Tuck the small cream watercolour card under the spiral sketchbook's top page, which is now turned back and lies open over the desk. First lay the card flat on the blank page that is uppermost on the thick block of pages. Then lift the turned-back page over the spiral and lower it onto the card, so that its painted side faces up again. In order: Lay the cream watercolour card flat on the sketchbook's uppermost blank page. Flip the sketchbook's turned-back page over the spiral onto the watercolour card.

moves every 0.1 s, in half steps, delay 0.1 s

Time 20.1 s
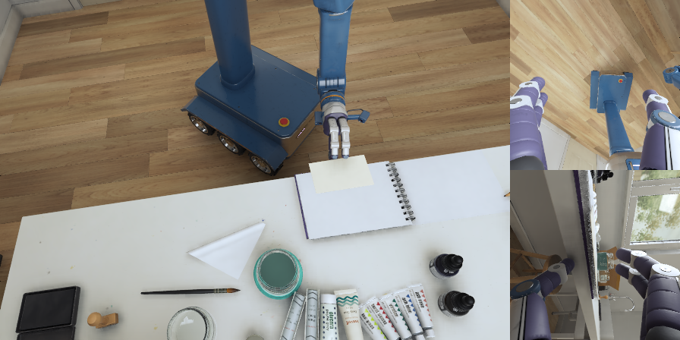C562 R534659336496504400500400496055t500463645i512536647m488536647e521576406 L621557469500600500439500421126t500575645i512426647m488426647e553485522

R499504496521500498500
R499504494525500499500
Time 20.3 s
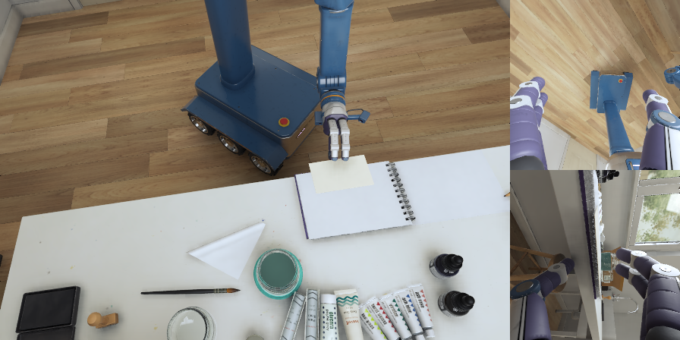C562 R534660336496511401499401489055t500463645i512536647m488536647e521572405 L621557469500600500439500421126t500575645i512426647m488426647e553485522

R499504494527500499500
R501504496527500499500
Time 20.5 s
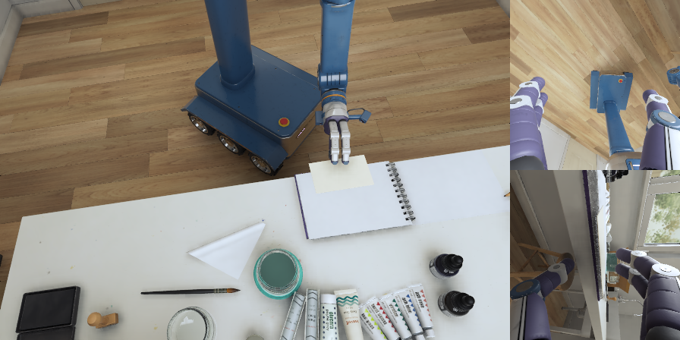C562 R534661335496520402499402480055t500463645i512536647m488536647e521568404 L621557469500600500439500421126t500575645i512426647m488426647e553485521

R500504498525500499500
R498500498518500500500
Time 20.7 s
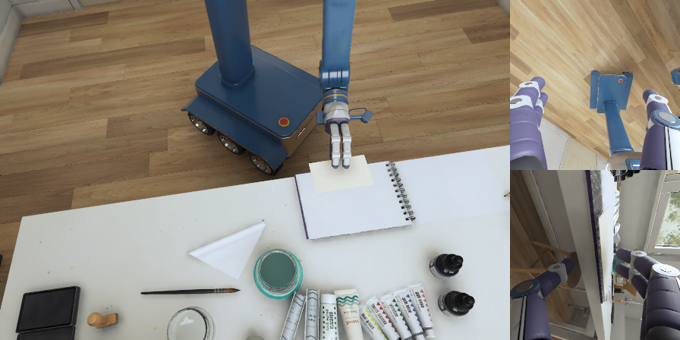C562 R535662334496530405498404470055t500463645i512536647m488536647e520563403 L621557469500600500439500421126t500575645i512426647m488426647e553485521

R496500497512500500500
R496506499
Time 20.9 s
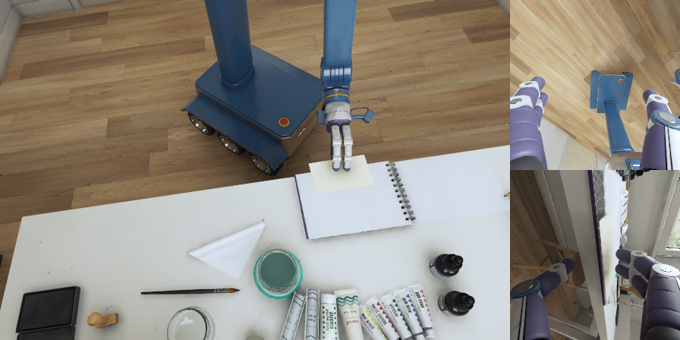C562 R535662334496535406498406466055t500463645i512536647m488536647e520562403 L621557469500600500439500421126t500575645i512426647m488426647e553485521

R498512498502500500500
R498508487
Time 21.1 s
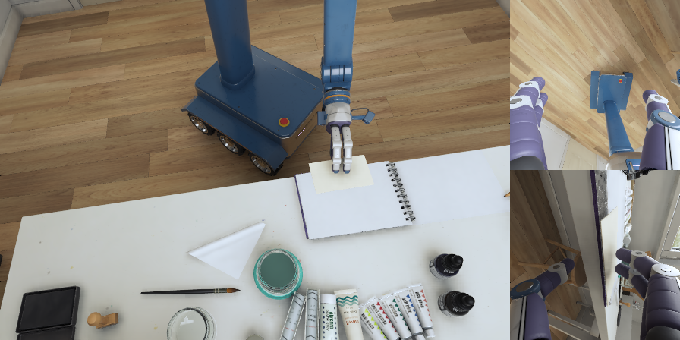C562 R535664334496537407498407463055t500463645i512536647m488536647e520563402 L621557469500600500439500421126t500575645i512426647m488426647e553485522

R499502473
R498500467
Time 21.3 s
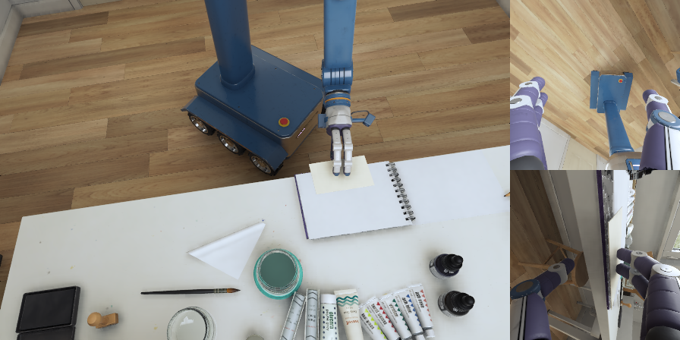C562 R536664332496537407498407463056t500463645i512536647m488536647e519564401 L621557469500600500439500421126t500575645i512426647m488426647e553485522

R499498465i500499500m500499500
R499498465i500498500
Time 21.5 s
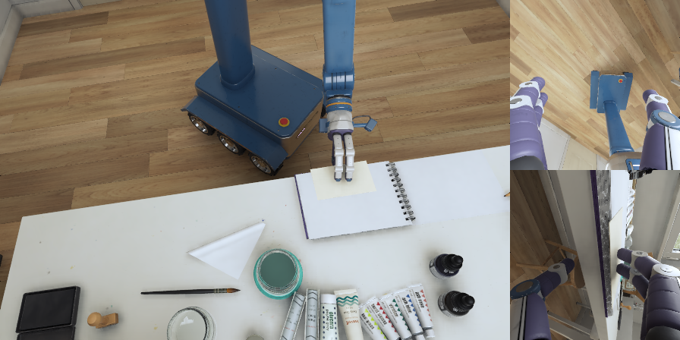C562 R536664328496537407498407463057t500463645i512537647m488537647e517564399 L621557469500600500439500421126t500575645i512426647m488426647e553485522

R498496469m500498500
R498490481
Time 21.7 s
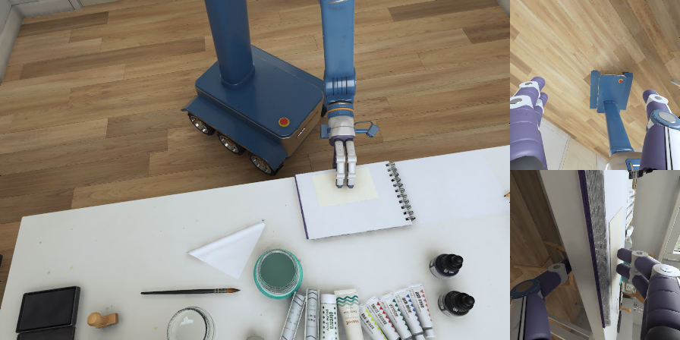C562 R536664324496537407498407463057t500463645i512537647m488537647e516565398 L621557469500600500439500421126t500575645i512426647m488426647e553485522

R498484500
R499486528
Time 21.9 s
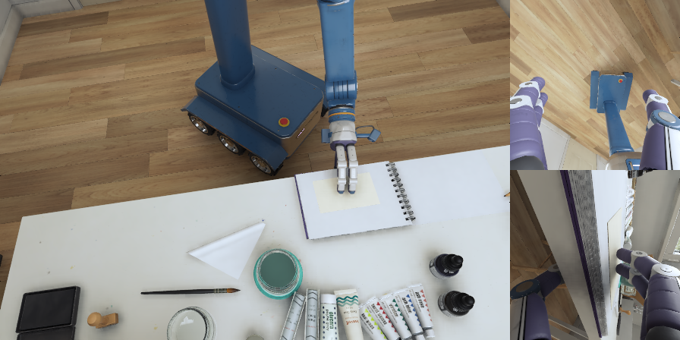C562 R536664322496537407498407463055t500463645i512536647m488536647e516564398 L621557469500600500439500421126t500575645i512426647m488426647e553485522

R502490551
R504496562m500501500
